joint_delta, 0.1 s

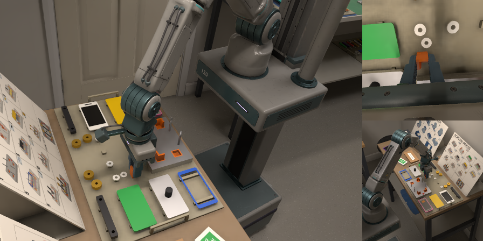R joints -17 46 3 98 -4 35 28, 566 176 31, 1 0 -100, -10 -100 0, 19. Torso joints 549. Base. Camera 878 689 746, -49 -57 -66, -83 54 14

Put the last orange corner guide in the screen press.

R501488501502501510499494 B500500500
